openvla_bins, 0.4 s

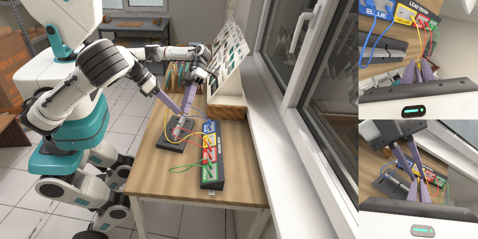R -9 -38 831, 68 64 35, 12 38 -92, 8. L 20 -33 842, -29 94 -15, 35 -4 -94, 26. Base. Camera 657, 0 -79 -61

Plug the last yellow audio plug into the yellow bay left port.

130 130 128 138 125 151 1 140 96 147 128 128 128 51 128 128 128
